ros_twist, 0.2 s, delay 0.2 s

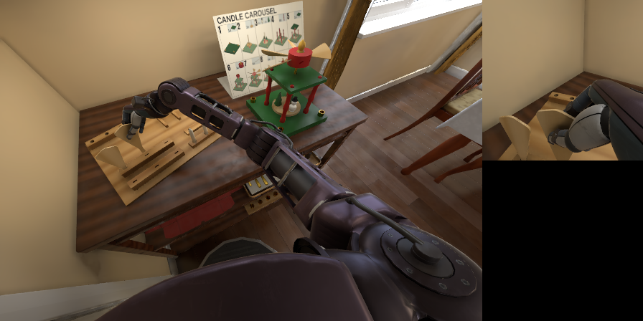R 505 234 129, -39 59 -71, 79 61 8, 0, tips 13 32 105, 18 44 106, 3 44 105, -10 40 103, -23 39 91. Base. Camera 120 -16 484, 53 -12 -84, -22 -98 0

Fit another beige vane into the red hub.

twist: {linear: {x: 0.000, y: -0.018, z: 0.065}, angular: {x: 0.08, y: -0.35, z: -0.09}}
gripper: {position: 0.000}
thumb: {thumb_x: 0.000, thumb_y: 0.000, thumb_z: 0.000}
index: {index_x: 0.000, index_y: 0.000, index_z: 0.000}
middle: {middle_x: 0.000, middle_y: 0.000, middle_z: 0.000}
ring: {ring_x: 0.000, ring_y: 0.000, ring_z: 0.000}
little: {little_x: 0.000, little_y: 0.000, little_z: 0.000}
cmd_vel: {linear: {x: 0.000, y: 0.000}, angular: {z: 0.00}}
